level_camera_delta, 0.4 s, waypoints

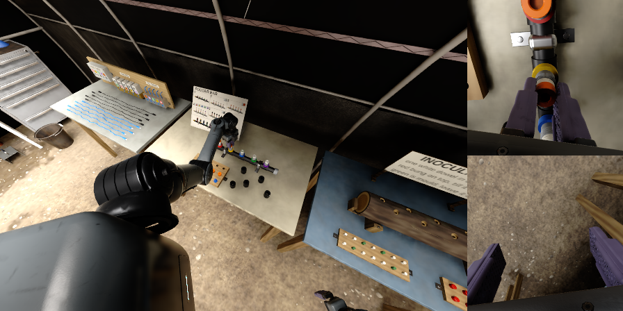R 342 794 -140, 0 100 0, -29 0 96, 94. L -20 788 640, 0 100 0, 68 0 73, 21. Base. Head 73 55. Camera 1719, 0 82 58, 100 0 0

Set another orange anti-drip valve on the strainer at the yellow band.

R500500500 L500501499500500500517 B500500500 E499500
